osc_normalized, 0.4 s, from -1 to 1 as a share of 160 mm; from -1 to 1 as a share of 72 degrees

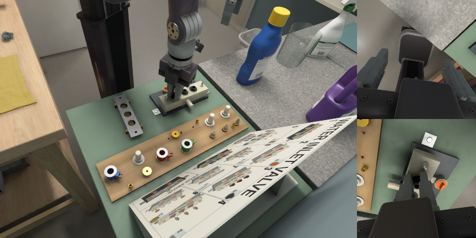R 390 -296 62, -1 0 -100, -100 -3 1, 14. L 411 49 186, 0 0 -100, 0 -100 0, 94. Base. Camera 580 -714 536, -22 57 -79, 87 49 11

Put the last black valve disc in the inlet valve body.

[0.002, -0.001, -0.015, 0.000, 0.000, 0.000, 1.00, 0.000, 0.000, 0.000, 0.000, 0.000, 0.000, -1.00, 0.000, 0.000, 0.000]
